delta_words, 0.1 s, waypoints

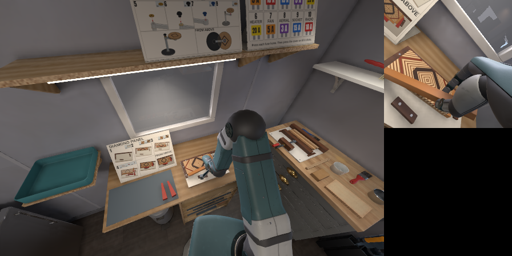R 95 793 434, 5 99 10, -28 -9 96, 5, tips 16 32 124, 16 59 125, 7 45 62. Base. Camera 942, 0 70 71, 100 0 0

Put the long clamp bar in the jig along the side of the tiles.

R right 20 down 30 away 10 cw 1 close 5t502516495i502487495m500500501
